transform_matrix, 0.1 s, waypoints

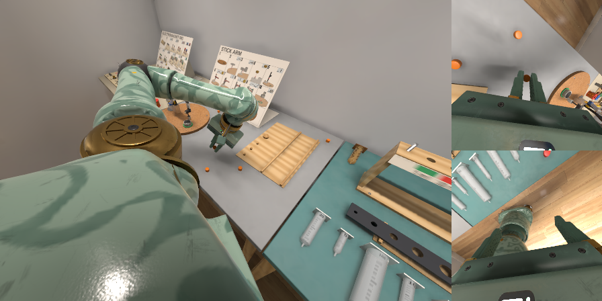R 346 -222 254, 0 0 -100, 0 -100 0, 110. L 289 461 59, -32 29 -90, -50 76 42, 14. Base. Head 66 46. Camera 161 74 457, 28 64 -72, 91 -41 0
right matrix: 1.000 0.001 -0.004 0.346 0.001 -1.000 0.001 -0.222 -0.004 -0.001 -1.000 0.254; gripper: 0.110
left matrix: -0.807 -0.497 -0.319 0.289 -0.582 0.760 0.289 0.461 0.099 0.419 -0.903 0.059; gripper: 0.014
base: 0.000 0.000 0.000
head: 1.151 0.800

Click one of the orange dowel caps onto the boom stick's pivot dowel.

right matrix: 1.000 0.000 -0.001 0.347 0.000 -1.000 0.000 -0.222 -0.001 0.000 -1.000 0.254
left matrix: -0.830 -0.449 -0.330 0.272 -0.555 0.719 0.419 0.499 0.049 0.531 -0.846 0.059; gripper: 0.000
